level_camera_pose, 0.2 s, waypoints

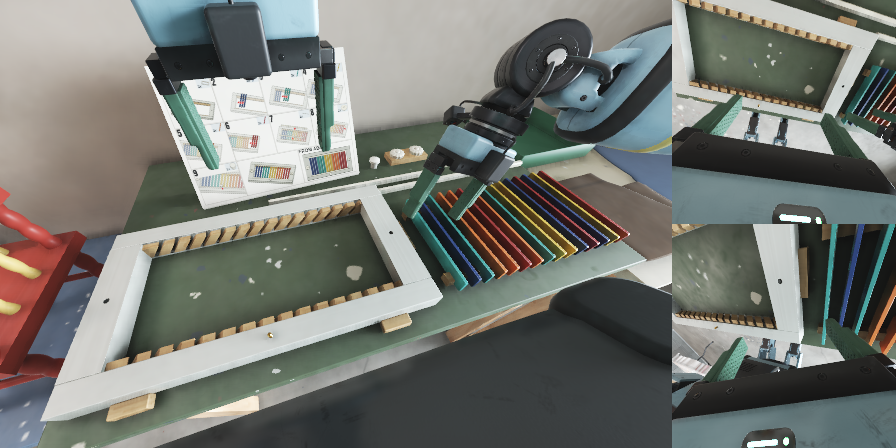R 166 273 253, -33 90 -28, 85 41 32, 110. L -72 133 218, 0 100 0, 96 0 28, 110. Base. Camera 1259, 0 77 63, 100 0 0
R541568313467590472585541532110 L482533305500600500596500528110 B500500500

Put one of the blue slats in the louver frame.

R545569318478596482590527533110
